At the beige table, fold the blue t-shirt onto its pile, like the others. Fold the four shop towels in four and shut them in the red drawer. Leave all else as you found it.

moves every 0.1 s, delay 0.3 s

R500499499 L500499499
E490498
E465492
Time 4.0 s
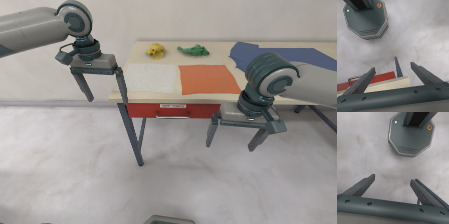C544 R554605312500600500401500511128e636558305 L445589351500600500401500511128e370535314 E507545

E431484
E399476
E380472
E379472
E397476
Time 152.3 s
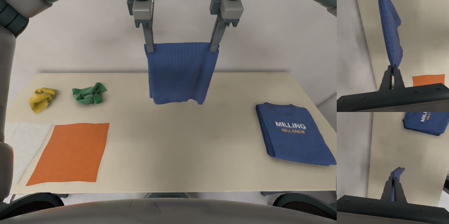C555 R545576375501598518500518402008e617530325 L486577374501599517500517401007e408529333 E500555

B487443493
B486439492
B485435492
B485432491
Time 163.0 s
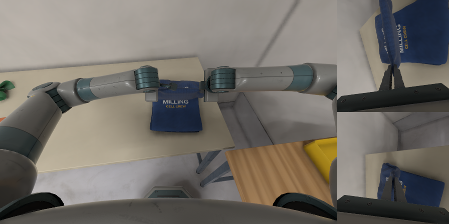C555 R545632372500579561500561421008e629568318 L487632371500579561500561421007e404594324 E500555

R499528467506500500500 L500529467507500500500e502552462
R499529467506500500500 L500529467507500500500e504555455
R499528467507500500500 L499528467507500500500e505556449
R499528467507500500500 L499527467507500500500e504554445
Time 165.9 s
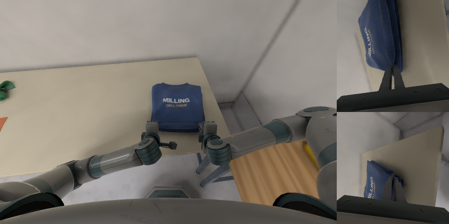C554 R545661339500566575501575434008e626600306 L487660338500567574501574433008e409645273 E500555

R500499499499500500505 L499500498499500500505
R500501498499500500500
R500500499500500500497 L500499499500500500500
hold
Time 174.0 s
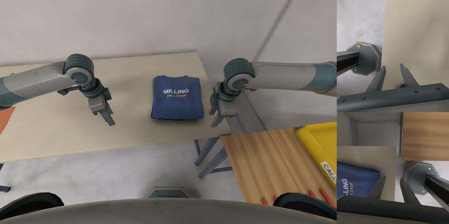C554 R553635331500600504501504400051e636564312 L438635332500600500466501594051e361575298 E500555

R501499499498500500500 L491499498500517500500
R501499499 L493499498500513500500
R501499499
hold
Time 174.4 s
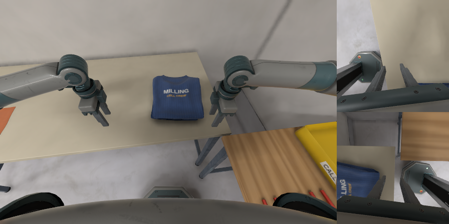C554 R553635331500600501501501400051e636564313 L434635331500600500490500600051e358574294 E500555

hold
hold
hold
hold
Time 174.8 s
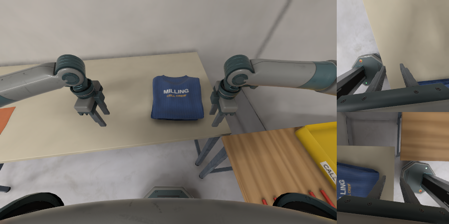C554 R553635331500600500501500400051e636564313 L432635331500600500499500600051e357573293 E500555

hold
R501500499 L501499499
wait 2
B500501500
B500504500
B500508501
B499513501
B499517501
B499522501
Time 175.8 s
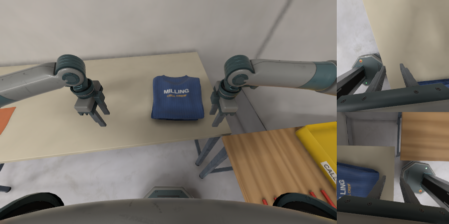C554 R553635331500600500501500400051e636564312 L432635331500600500499500600051e357573293 E500555

B499526502
B499530502
B499534502
B498538502
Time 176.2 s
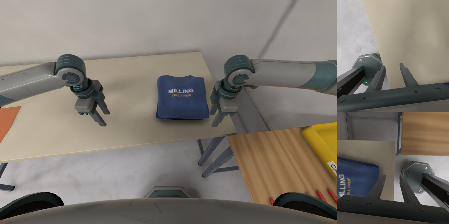C554 R553635331500600500501500400051e637564312 L432635331500600500499500600051e358573293 E500555

B498542503
B498546503
B498550503
B498553504
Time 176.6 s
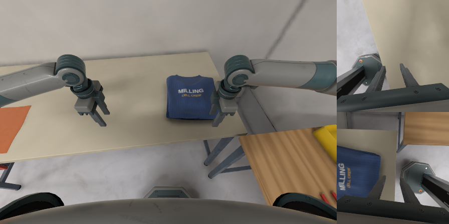C555 R553635331500600500501500400051e638564312 L432635331500600500499500600051e359573293 E500555

B498556504
B497559504
B497563504
B497565505
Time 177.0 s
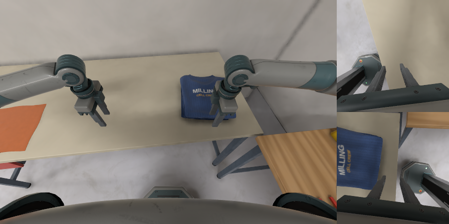C554 R553635331500600500501500400051e639564312 L432635331500600500499500600051e360573293 E500555

B497567504
B497569504
B497572505
B497574505
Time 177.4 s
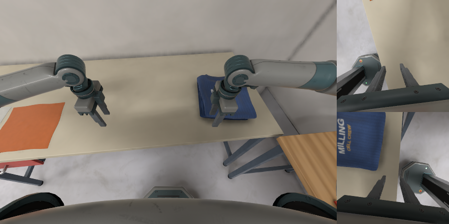C554 R554635331500600500501500400051e640564312 L432635331500600500499500600051e360573293 E500555

B497575505
B496576505
B496577506
B496578505
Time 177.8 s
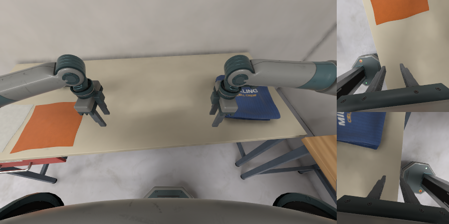C554 R554635331500600500501500400051e640564312 L432635331500600500499500600051e361573293 E500555

B497579505
B497579505
B497579505
B496578505
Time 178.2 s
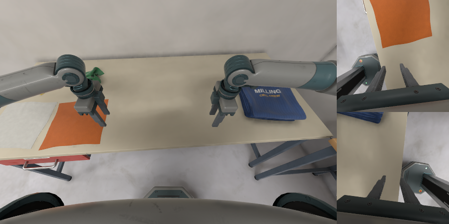C554 R554635331500600500501500400051e641564312 L432635331500600500499500600051e361573293 E500555

B496578505
B497577506
B497577505
B497575505
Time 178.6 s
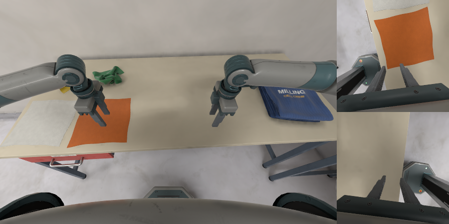C555 R554635331500600500501500400051e641564312 L433635331500600500499500600051e361573293 E500555

B496574505
B497572505
B497570504
B497568504
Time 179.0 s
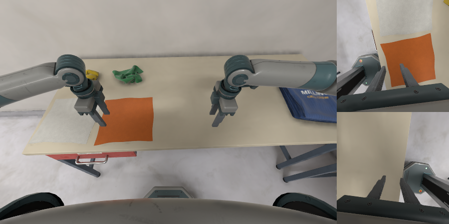C554 R554635331500600500501500400051e641564312 L433635331500600500499500600051e361573293 E500555

B497565505
B497563505
B497560504
B498557503
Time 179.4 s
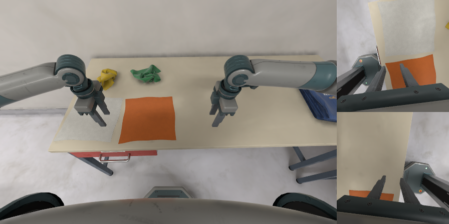C554 R554635331500600500501500400051e640564312 L432635331500600500499500600051e361573293 E500555

B498553503
B498550504
B498547503
B498543503
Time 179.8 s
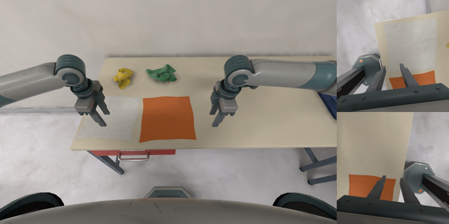C554 R554635331500600500501500400051e640564312 L433635331500600500499500600051e360573293 E500555

B498539502
B498535503
B499531502
B499527502
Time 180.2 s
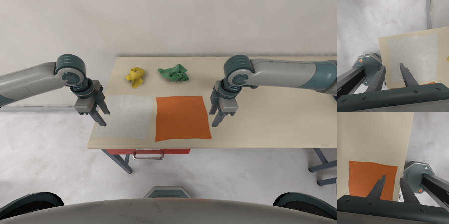C554 R554635331500600500501500400051e639564312 L433635331500600500499500600051e359573293 E500555

B499523501
B499518501
B500513501
B500509501
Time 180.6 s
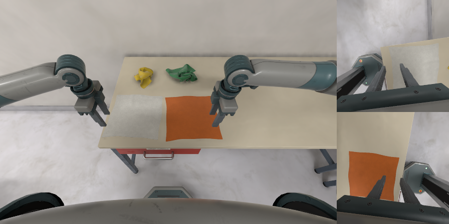C554 R554635331500600500501500400051e638564312 L433635331500600500499500600051e359573293 E500555

B500505500
hold
hold
R500499499
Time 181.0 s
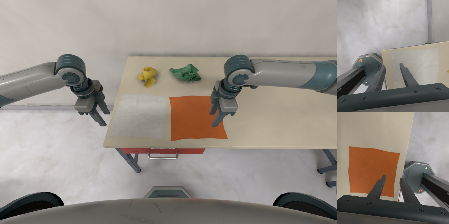C554 R554635331500600500501500400051e637564312 L433635331500600500499500600051e358573293 E500555

R494499502 L501499503
R485500506 L500500507
R472501512500501500500 L500501514500501500500
R461502517 L501503520
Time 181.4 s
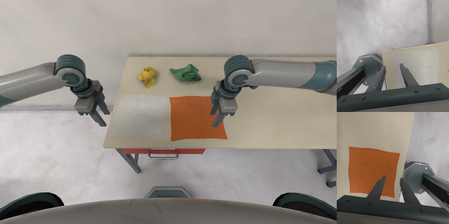C554 R553635331500600500501500400051e636564312 L432635331500600500499500600051e357573293 E500555

R450505523500502500500 L501506527500502500500
R442508527 L501509531501502500500
R439512528501502500500 L501513532501502500500
R439515528501502500500 L501517532501502500500
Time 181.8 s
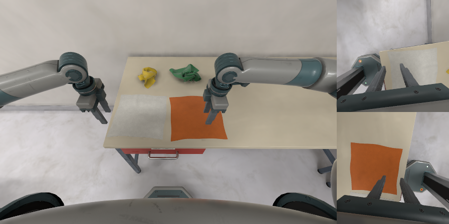C554 R545635335500600500500500400051e630565318 L433635335500600499500501600051e358573295 E500555

R442519526 L501520530
R445522525e444514522 L502523529
R450524524501501501500e447513518 L502526527501501500500
R453526524501501501500 L502528526
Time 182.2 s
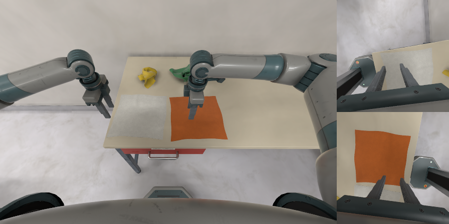C555 R527639344500600500498500400051e613568328 L433640345500600500502500600051e362575298 E500555

R457528523 L501529524
R460530522501501501500 L501530523501501500500
R465534520 L501533521
R469537519 L501536519
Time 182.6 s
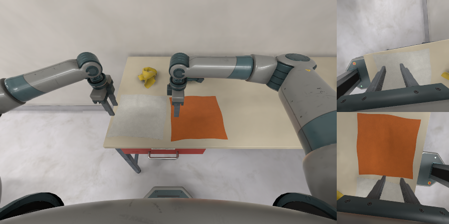C555 R511647351500600500497500400051e596572334 L433648354500600499503501600051e366579301 E500555

R475540516 L501537516
R480540513 L501537513
R486535509 L501531509
R491528506 L502524506
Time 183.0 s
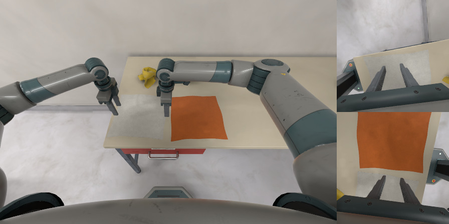C555 R500657358500600499496499400051e583578336 L433658360500600499504501600051e370583304 E500555

R495517503 L501515503
R498509501 L501507501
hold
hold
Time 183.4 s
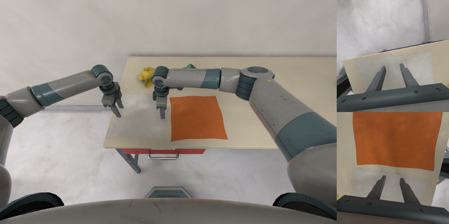C555 R496668361500600500496500400051e576585335 L433668364500600500504500600051e373588305 E500555

R501499499500500500500
R501499499
R501500499 L500500499
R501504500 L498504501500500501500
R501509501 L496509502
R501509501 L497509502
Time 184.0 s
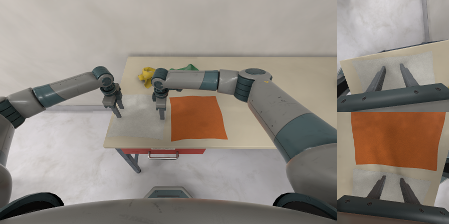C555 R495669361500600500496500400051e575586335 L433669364500600500504500600051e373589305 E500555

hold
hold
hold
hold
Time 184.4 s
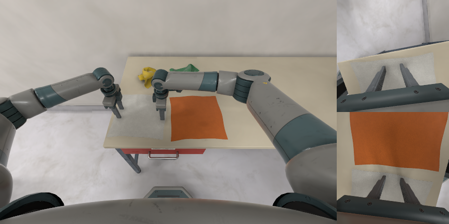C555 R495672362500600500496500400051e574587335 L432672365500600500504500600051e374590305 E500555

hold
R501500499 L500500499
R501501499 L500501499
R501503499 L500502499
R501503499500500500494 L501503499500500500494
L501503499
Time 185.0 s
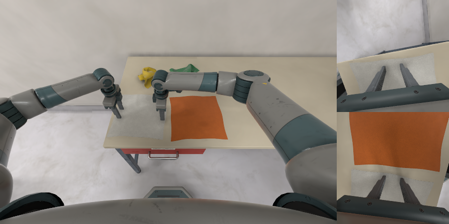C555 R495672362500600500496500400051e574588335 L432672365500600500504500600051e374590305 E500555

R501502499 L501503499
hold
L501502499
hold
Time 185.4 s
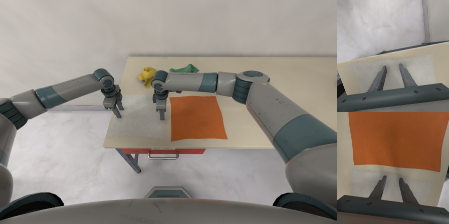C554 R495673362500600500496500400045e574588335 L432673365500600500504500600045e374591305 E500555

R501503499
hold
R501502499
L501501499
hold
hold
L501502499
hold
hold
L501501499
hold
hold
L501502499
hold
hold
hold
L501501499
hold
L501502499
hold
hold
hold
L501501499
hold
L501502499
hold
hold
hold
L501501499
R501503499
L501502499
R501502499
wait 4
L501501499
R501503499
L501502499
R501502499
hold
hold
hold
L501501499
R501502499500500500490 L501501499500500500490
R501503499500500500490 L501502499500500500490
L501502499500500500497
R501502499500500500503 L501502499500500500503
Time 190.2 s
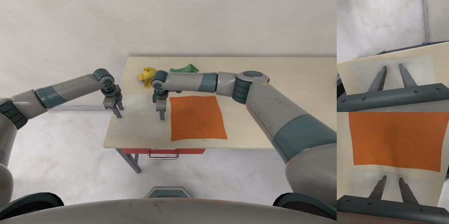C554 R495673362500600500496500400045e574588335 L432673365499600500504500600045e374591305 E500555

R501502499500500500495 L501502499500500500492
hold
hold
hold
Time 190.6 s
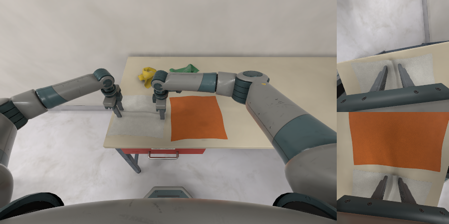C554 R495673362500600500496500400035e573588335 L432673365499600500504500600037e374591305 E500555

R501502499500500500492 L500501498500500500494
hold
R501503499500500500494 L500502499500500500493
hold
R502502499500501500492 L501502499500500500493
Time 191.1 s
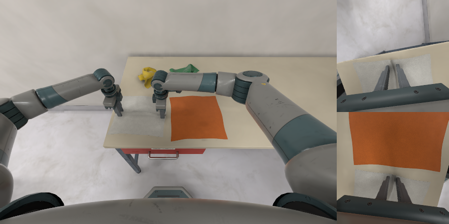C554 R495673362500600500496500400024e573588335 L432673365500600500504500600024e374591305 E500555

hold
R502502499500500500496 L501502499500500500495
hold
hold
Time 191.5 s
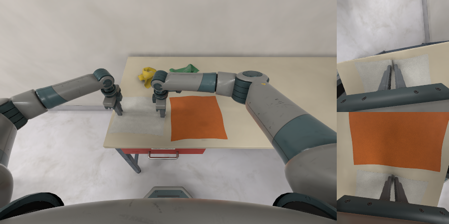C554 R495673362500600500496500400011e573588335 L432673365500600500504500600012e374591305 E500555

R501503499
L500501498
hold
R501502499 L500502498
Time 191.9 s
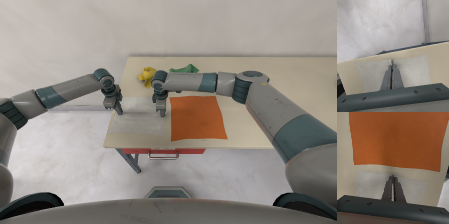C554 R495673362500600500497500400006e573588335 L432673365500600500504500600004e374591305 E500555

hold
hold
hold
hold
hold
hold
R502503499
hold
hold
R501502499
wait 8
R502503499
hold
hold
R501502499
hold
hold
hold
hold
hold
R502503499
hold
R502502499
hold
hold
R501503499
hold
hold
hold
R502502499
hold
hold
hold
R501503499
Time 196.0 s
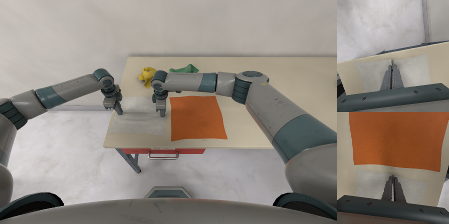C554 R495673362500600500497500400006e573588335 L432673365500600500504500600004e374591305 E500555

hold
hold
hold
R502502499
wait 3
R501503499
hold
hold
R502498499 L501497499
R502492500 L501492499
R502483500500501501495 L501482499499500500495
R502472500 L501472500
R502463500 L501462500
R502457501 L501456501
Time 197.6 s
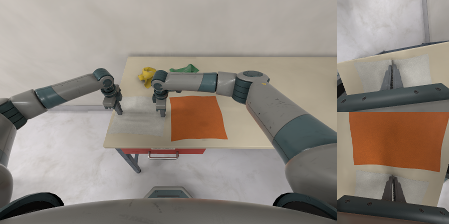C555 R495672362500600500496500400004e574588334 L432672365500600500504500600003e374591304 E500555

R502453503 L501453502
R502452505 L500452504
R503450509501500499500 L501450508501500500500
R503449514503499499500e499467508 L502449512503500500500
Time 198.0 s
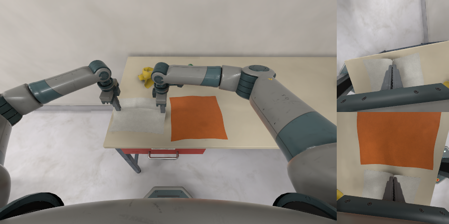C555 R495661362499600500496500400002e576583336 L432661365500600500504500600002e373587305 E500555

R504453521505499499500 L503452518505499500500
R504459526506498500500 L503459522506499500500
R505470531507499500500 L504470527507498500500
R505480535508498500500 L504480531508498500500
